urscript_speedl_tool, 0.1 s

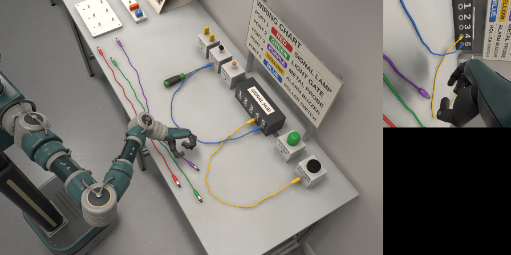R -10 1231 632, 43 73 -53, 77 1 64, 14, tips 17 27 106, 17 67 108, 7 43 74, -10 40 66, -21 39 59. Base. Camera 1300, 0 86 52, 100 0 0

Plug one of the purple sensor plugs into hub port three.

speedl(in_tool([0.000, 0.000, 0.000, 0.00, 0.00, 0.00]), a=5)
rq_move(218)
set_thumb([0.000, 0.000, 0.000])
set_index([0.000, 0.000, 0.000])
set_middle([0.000, 0.000, 0.000])
set_ring([0.000, 0.000, 0.000])
set_little([0.000, 0.000, 0.000])
set_base([-0.003, 0.045, 0.00])
